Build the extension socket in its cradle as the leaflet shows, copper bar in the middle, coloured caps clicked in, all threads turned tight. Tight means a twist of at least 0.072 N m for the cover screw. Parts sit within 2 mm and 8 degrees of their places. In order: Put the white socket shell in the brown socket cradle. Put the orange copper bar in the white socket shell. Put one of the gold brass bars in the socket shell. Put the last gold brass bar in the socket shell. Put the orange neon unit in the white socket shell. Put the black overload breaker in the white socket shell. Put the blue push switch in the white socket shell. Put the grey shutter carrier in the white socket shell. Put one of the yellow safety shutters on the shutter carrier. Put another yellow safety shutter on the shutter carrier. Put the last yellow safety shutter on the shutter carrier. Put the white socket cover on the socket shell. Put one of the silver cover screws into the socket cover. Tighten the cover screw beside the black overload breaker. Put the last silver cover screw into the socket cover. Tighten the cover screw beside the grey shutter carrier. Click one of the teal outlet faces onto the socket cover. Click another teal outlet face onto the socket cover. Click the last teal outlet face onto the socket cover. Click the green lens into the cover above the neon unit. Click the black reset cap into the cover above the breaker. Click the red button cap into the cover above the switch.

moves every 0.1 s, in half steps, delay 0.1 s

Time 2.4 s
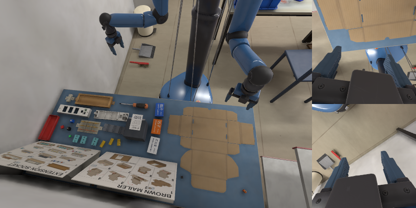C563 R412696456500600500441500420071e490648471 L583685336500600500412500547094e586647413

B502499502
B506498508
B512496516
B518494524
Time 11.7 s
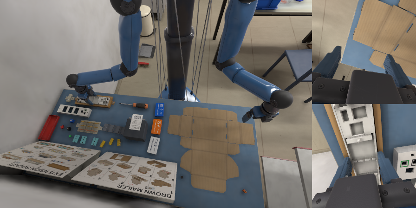C563 R365726375499600500483500401057e444667391 L608706321500600500400500498094e575669390

hold
hold
R502502499499500498510
R502502499499500498509
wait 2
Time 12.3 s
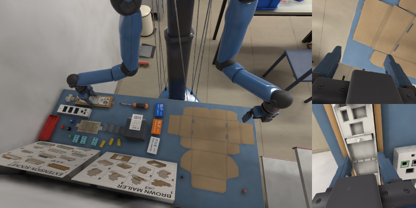C563 R366726375500600500483500401067e444667391 L608706321500600500400500498094e575669390

R500496500
R500488500
R500476500
R498466501
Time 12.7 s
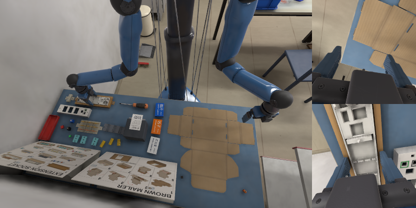C563 R366724375500600500483500401066e444667391 L608706321500600500400500498094e575669390

R500464500
R500468500
R500478500
hold
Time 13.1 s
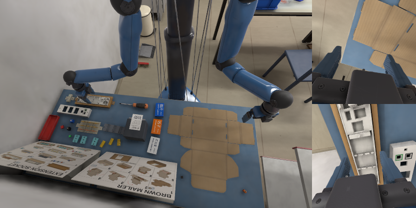C563 R365717375500600500483500401066e443667391 L608706321500600500400500498094e575669390

hold
hold
R498500484500500500495
R495500466
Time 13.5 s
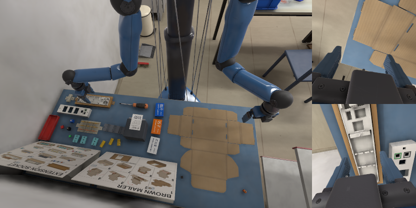C563 R365717374500600500483500401066e443667391 L608706321500600500400500498094e575669390

R493502448
R491502432
R489502418500500500495
R486502408
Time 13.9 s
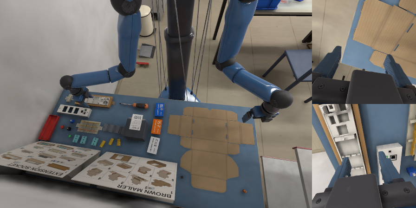C563 R364717362500600500483500401056e438665386 L608706321500600500400500498094e575669390

R488504406500500500495
R488504406
R488504406498500501495
R488502408
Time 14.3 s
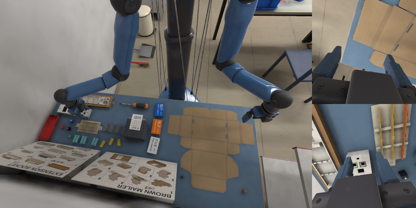C563 R361718341500600501483501401046e430661377 L608706321500600500400500498094e575669390

R489502420500500500495
R492500436
R494500454498500501495
R496500470
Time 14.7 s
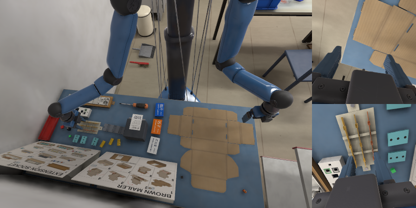C563 R359719325500600501483501401036e425656369 L608706321500600500400500498094e575669390

R498500486498500501495
hold
R500498500500500500495
hold
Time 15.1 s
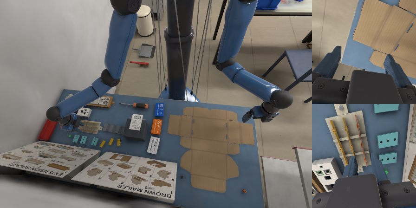C563 R359719322500600500483500401026e424655368 L608706321500600500400500498094e575669390

R500500500500500500495
R500502500
R501512502500500500495
R499522502
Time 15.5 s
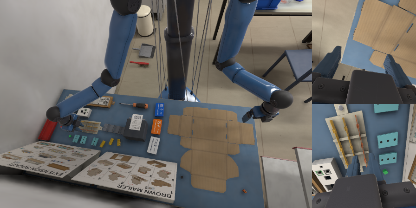C563 R359719322500600500483500401016e424655368 L608706321500600500400500498094e575669390

R499528502
R500528500
R500524500
R500514500
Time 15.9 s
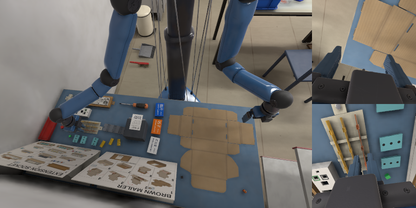C563 R359725322500600500483500401016e423655367 L608706321500600500400500498094e575669390

R500506500500500500497
hold
hold
hold
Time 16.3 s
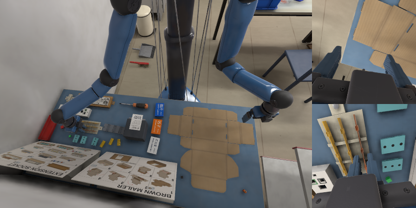C563 R358727322500600500483500401016e423655367 L608706321500600500400500498094e575669390

hold
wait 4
R501498502
hold
hold
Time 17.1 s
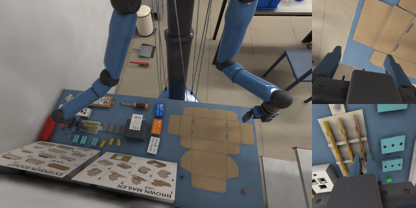C563 R359726322500600500483500401013e423655367 L608706321500600500400500498094e575669390

hold
R500500500500500500487
hold
hold
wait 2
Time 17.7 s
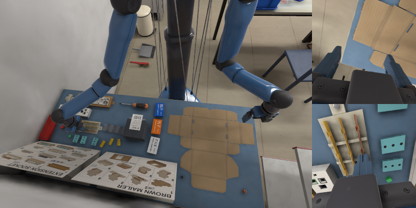C563 R358726322500600500483500401000e423655367 L608706321500600500400500498094e575669390

hold
R501490502
R502474506
R500462523
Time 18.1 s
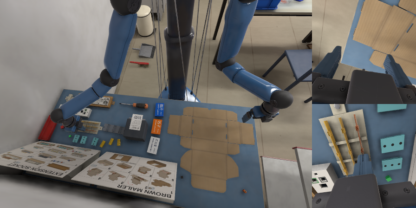C563 R359724323500600500483500401000e424655368 L608706321500600500400500498094e575669390

R496460549
R495470576
R494486597
R492498605
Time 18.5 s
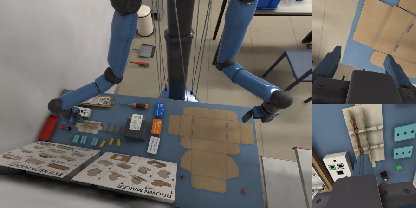C563 R358718338500600500483500401000e428660376 L608706321500600500400500498094e575669390

R493500607
R493500607
R493500607
R493500599
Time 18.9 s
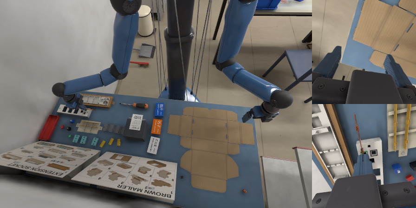C563 R356718361500600500483500401000e432663386 L608706321500600500400500498094e575669390

R495500584
R496502563
R498506540
R499506521
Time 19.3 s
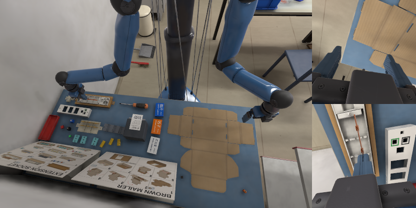C563 R355718376500600500483500401000e433664390 L608706321500600500400500498094e575669390

R500504508
hold
hold
R500498500
R500504500
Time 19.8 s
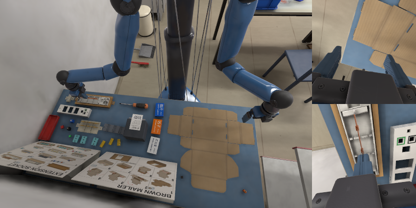C563 R355719377500600500483500401000e433664390 L608706321500600500400500498094e575669390

R500514500
R500520500
R498518501
R498514501
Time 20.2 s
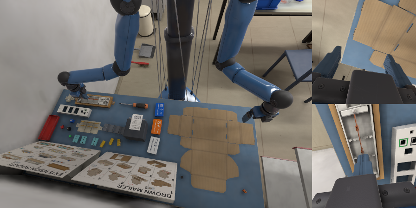C563 R355723377500600500483500401000e433664390 L608706321500600500400500498094e575669390

R500510500
R500506500
hold
R500502500
hold
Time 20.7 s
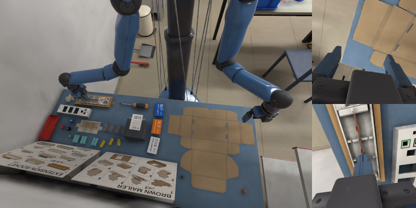C563 R355724377500600500483500401000e433664390 L608706321500600500400500498094e575669390

hold
R500502500500500500510
R500502500500500500507
hold
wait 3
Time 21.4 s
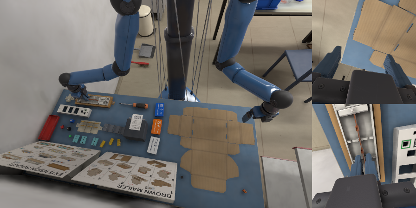C563 R355724377500600500483500401006e433664390 L608706321500600500400500498094e575669390

hold
hold
R501484498500500500510
R502470491
R504468468
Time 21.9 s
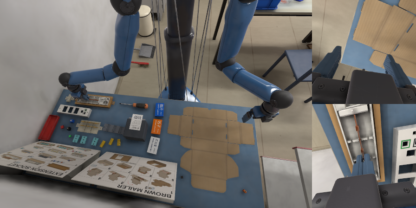C563 R355722376500600500483500401004e433664390 L608706321500600500400500498094e575669390

R506474443
R506484422
R508496411
R509500407
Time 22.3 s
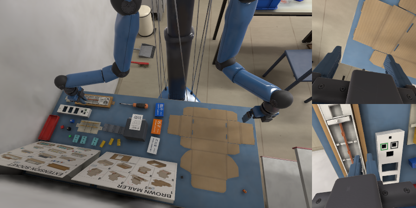C563 R356718363500600500483500401014e432663385 L608706321500600500400500498094e575669390

R508498405
R511500406
R509500409
R508500421
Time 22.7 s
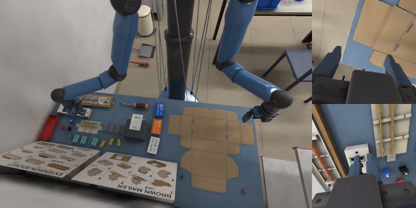C563 R358718342500600501483501401014e429660377 L608706321500600500400500498094e575669390

R506498436
R505502455
R503506472
R501504487
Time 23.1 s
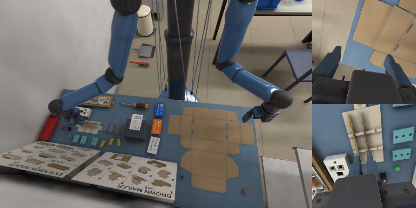C563 R360718329500600501483501401014e427658372 L608706321500600500400500498094e575669390

hold
hold
hold
R500512500
